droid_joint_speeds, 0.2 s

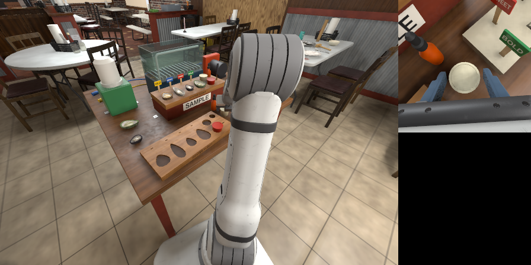R joints 32 15 111 9 20 -12, 566 -298 37, 51 -25 -82, -45 -89 0, 64. Torso joints 261. Base. Camera -1 115 498, 67 -31 -68, -42 -91 0

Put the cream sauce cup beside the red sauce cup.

[0.00, 0.02, 0.00, 0.01, -0.02, -0.02, 0.42, 0.000, 0.000, 0.000, 0.00]
